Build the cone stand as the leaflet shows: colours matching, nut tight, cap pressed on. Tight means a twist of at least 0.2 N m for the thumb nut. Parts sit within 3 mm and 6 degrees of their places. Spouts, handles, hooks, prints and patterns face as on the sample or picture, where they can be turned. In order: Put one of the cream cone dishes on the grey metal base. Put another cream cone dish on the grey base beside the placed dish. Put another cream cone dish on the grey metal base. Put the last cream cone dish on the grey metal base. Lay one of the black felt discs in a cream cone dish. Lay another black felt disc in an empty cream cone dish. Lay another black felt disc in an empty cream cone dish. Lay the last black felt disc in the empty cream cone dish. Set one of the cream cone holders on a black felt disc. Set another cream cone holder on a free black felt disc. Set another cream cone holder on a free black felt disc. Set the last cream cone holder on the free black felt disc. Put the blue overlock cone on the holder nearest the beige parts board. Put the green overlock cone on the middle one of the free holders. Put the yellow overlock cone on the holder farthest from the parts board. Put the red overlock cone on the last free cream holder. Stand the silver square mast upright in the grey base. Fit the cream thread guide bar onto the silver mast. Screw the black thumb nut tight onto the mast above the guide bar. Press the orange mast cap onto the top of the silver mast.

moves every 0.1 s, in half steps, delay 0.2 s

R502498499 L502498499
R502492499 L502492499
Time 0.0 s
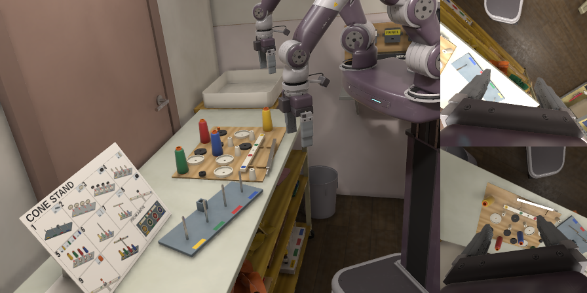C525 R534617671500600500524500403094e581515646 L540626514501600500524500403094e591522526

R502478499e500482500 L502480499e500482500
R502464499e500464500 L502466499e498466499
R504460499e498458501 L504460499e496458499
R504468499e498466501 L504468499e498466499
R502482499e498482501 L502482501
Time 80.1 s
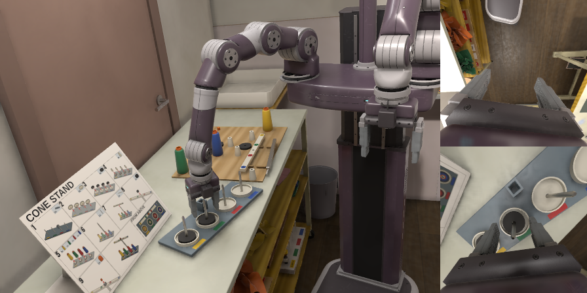C525 R464684532492599515591501541064e494565543 L581618459501600501585500447094e609514503

R517462594
R517490609
R518506613
R520508614
R522508612
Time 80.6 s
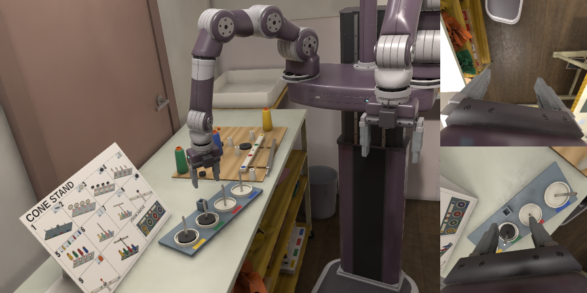C525 R467669551492599515591501541064e493548555 L581618459501600501585500447094e609514503

R524510611
R526510612
R526510613
R528510612
R529510610
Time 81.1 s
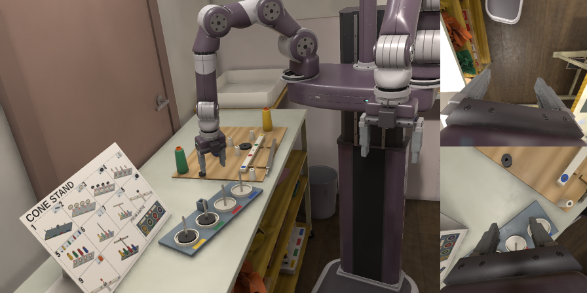C525 R472672580493599515591501541064e492548576 L581618459501600501585500447094e609514503

R531508611
R533508611
R535510610
R536510608
R538508609
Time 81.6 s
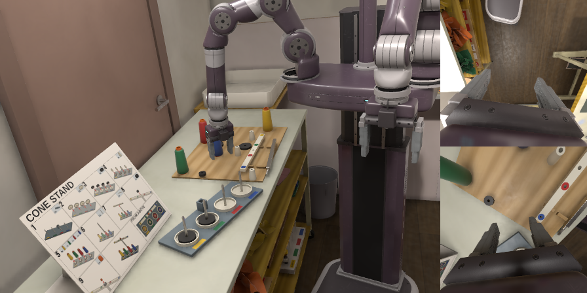C525 R479675609493599515591501541064e499551599 L581618459501600501585500447094e609514502

R540508607
R540510607
R543510606
R545510606
R547510605
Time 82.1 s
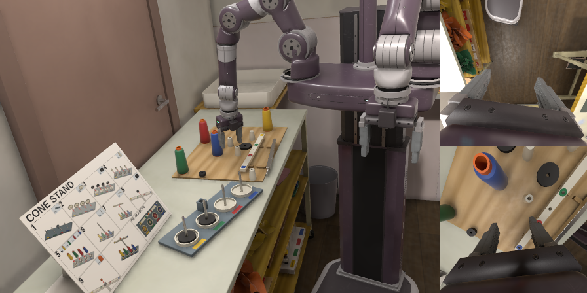C525 R489678637492599515591501541064e508554620 L581618459501600501585500447094e609514502

R547516599
R541522589
R529532560
R516534532
R505522512
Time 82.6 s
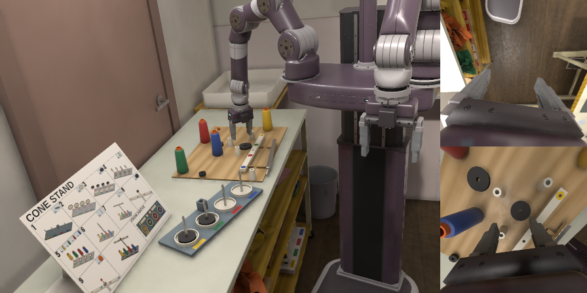C525 R500683663492598516591501541064e517559639 L581618459501600501585500447094e609514502

R501506502500500500500
hold
hold
hold
hold
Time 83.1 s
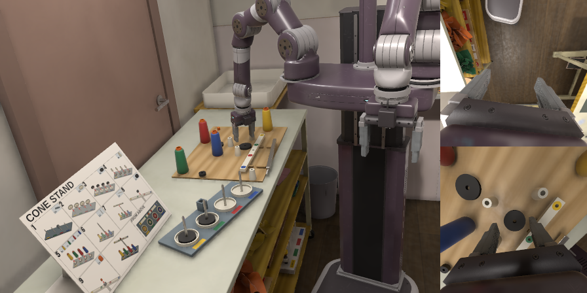C525 R502688667493599515591500541064e518564643 L581618459501600501585500447094e609514502

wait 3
R501498498
hold
hold
R502500499
hold
R502498499
hold
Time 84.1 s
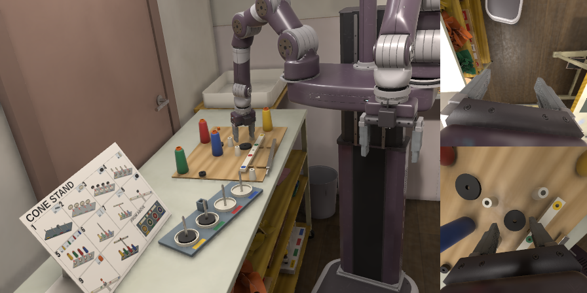C525 R502688667493599516591500541064e518564643 L581618459501600501585500447094e609514502

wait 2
R502510501500496500500
R503524503500490500500
R503532505500488500500
R503532505500490500500
R501528504501494502500
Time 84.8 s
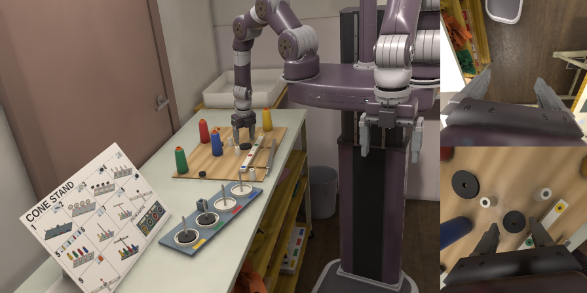C525 R502691668492599515589500545064e518567643 L581618459501600501585500447094e609514502

R500522500
R501510498
R502502499500500500500
hold
R502498499500500500490
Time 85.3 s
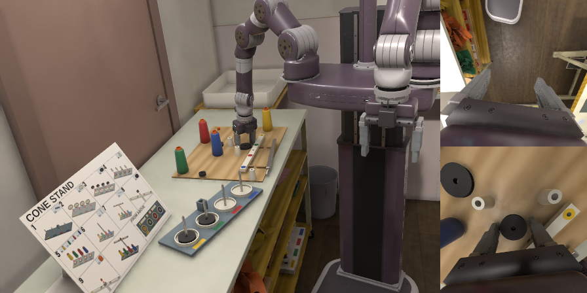C525 R502697668491598515588501548064e519574643 L581618459501600501585500447094e609514502

hold
hold
R500498500
hold
hold
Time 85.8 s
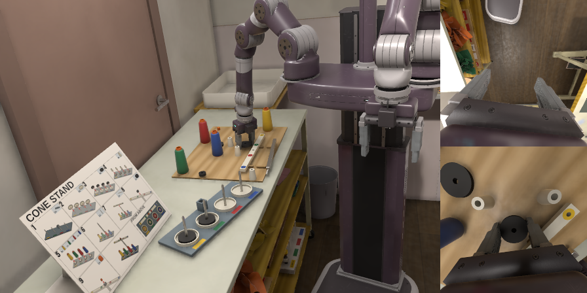C525 R502697668491598515588500548054e519574643 L581618459501600501585500447094e609514502

hold
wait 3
R502478499
R502454499
R501426496
R497408489
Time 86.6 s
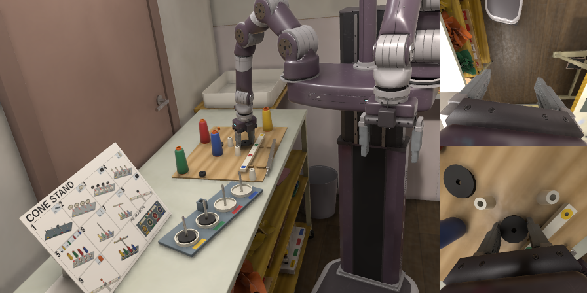C525 R502694669491598515588500548054e519573643 L581618459501600501585500447094e609514502

R487408465500498500500
R476422439
R465452417
R460480401499498498500
R459496395
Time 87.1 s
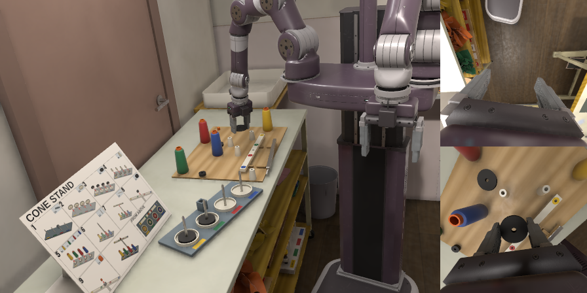C525 R498673660490598516587501549054e518552637 L581618459501600501585500447094e609514502

R462498393498496499500
R466498393
R469500391
R471500392499498502500
R473498390
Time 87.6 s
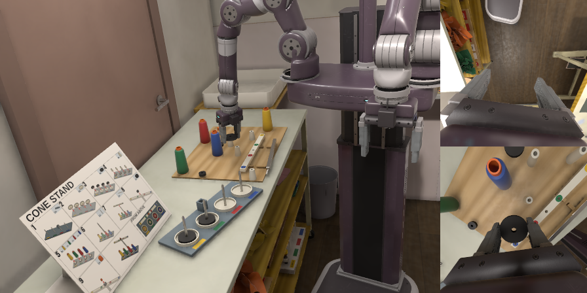C525 R487672632491598515586500551054e509549617 L581618459501600501585500447094e609514502

R477498390498496499500e466496422 Le500502500
R479500390e467496420
R484502389e474500418 Le500502500
R486500388498498501500e479500413 Le500502500
R491498387498496501500e482500412 Le499502502
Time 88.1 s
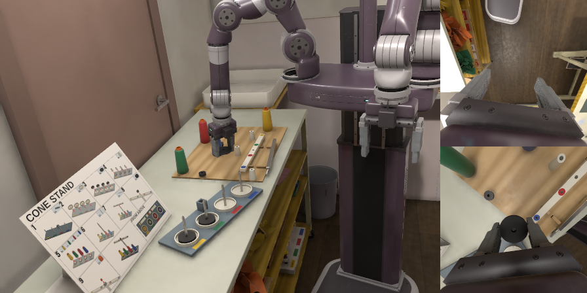C525 R480673603491598516585499553054e502548596 L581618459501600501585500447094e609514503

R494498388e486500411 Le500502500
R499500387498498499500e491502408 Le499502502
R501500388498498499500
R504498391498496499500
R506498400
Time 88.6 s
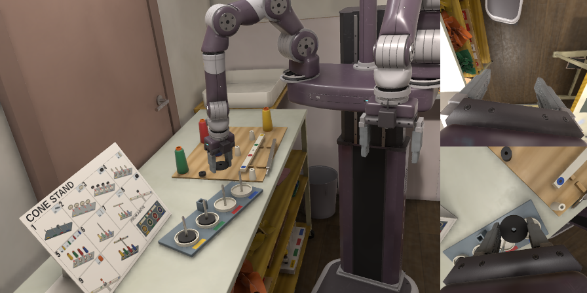C525 R478673573490598515584500554054e497548572 L581618459501600501585500447094e609515503

R506500421
R506500443
R504500472
R502498492500498500500
hold
